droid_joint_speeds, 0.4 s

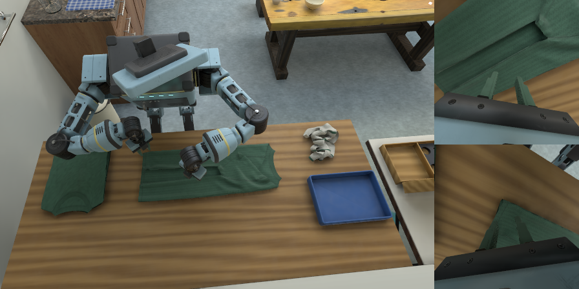R joints 105 31 -80 135 83 -101 65, 327 -95 80, 0 0 -100, -61 79 0, 36. L joints 124 35 -95 103 97 -88 26, 490 143 105, -6 0 -100, 66 75 -5, 37. Torso joints 374. Base. Camera 936 199 1172, -49 5 -87, 9 100 1

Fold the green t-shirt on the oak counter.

[-0.06, -0.03, 0.00, 0.01, -0.05, -0.01, 0.64, 0.64, -0.02, -0.57, -0.03, -0.54, -0.04, 0.07, 0.68, 0.62, -0.002, 0.000, 0.000, 0.000]
